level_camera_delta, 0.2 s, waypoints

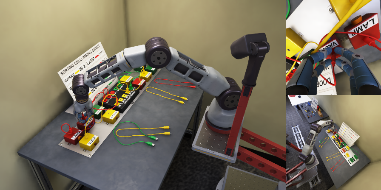R -330 854 952, -14 97 20, -84 -1 -54, 5, tips 18 -10 147, 18 10 147, -18 12 147, -18 -12 147. Base. Camera 930, -1 60 80, 100 2 0

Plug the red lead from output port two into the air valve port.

R501508499497500498501i500500500m500474487r500526487 B500500500
